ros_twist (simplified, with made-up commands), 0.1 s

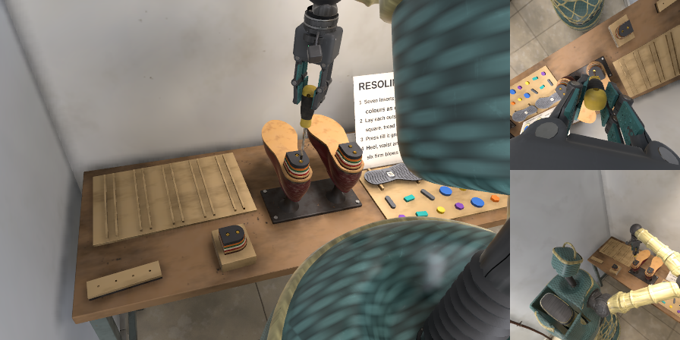R 593 -208 402, 0 -1 -100, 80 60 0, 30. Base. Camera 2 204 822, 66 -32 -67, -41 -91 3

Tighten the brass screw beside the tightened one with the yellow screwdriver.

twist: {linear: {x: 0.000, y: -0.002, z: -0.005}, angular: {x: 0.00, y: -0.03, z: 1.98}}
gripper: {position: 0.000}
cmd_vel: {linear: {x: 0.000, y: 0.000}, angular: {z: 0.00}}
